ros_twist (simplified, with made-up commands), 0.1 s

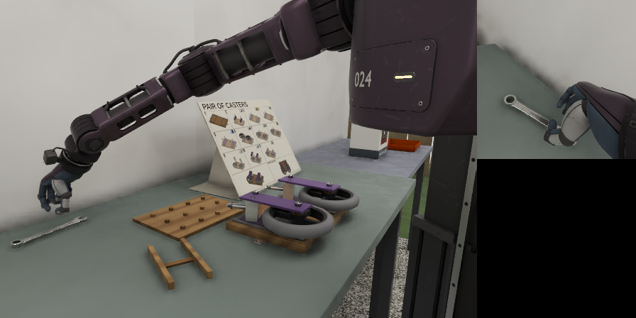R 568 -457 40, 8 14 -99, 72 -69 -3, 14, tips 14 21 91, 14 58 92, 5 36 62, -8 34 55, -18 33 50. Base. Camera 343 292 307, -24 -95 -21, -97 24 1

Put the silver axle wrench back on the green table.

twist: {linear: {x: -0.014, y: 0.017, z: 0.029}, angular: {x: 0.00, y: 0.00, z: 0.00}}
gripper: {position: 0.023}
thumb: {thumb_x: -0.011, thumb_y: -0.094, thumb_z: 0.000}
index: {index_x: -0.020, index_y: 0.109, index_z: -0.010}
middle: {middle_x: 0.000, middle_y: 0.000, middle_z: 0.000}
ring: {ring_x: 0.000, ring_y: 0.000, ring_z: 0.000}
little: {little_x: 0.000, little_y: 0.000, little_z: 0.000}
cmd_vel: {linear: {x: 0.000, y: 0.000}, angular: {z: 0.00}}
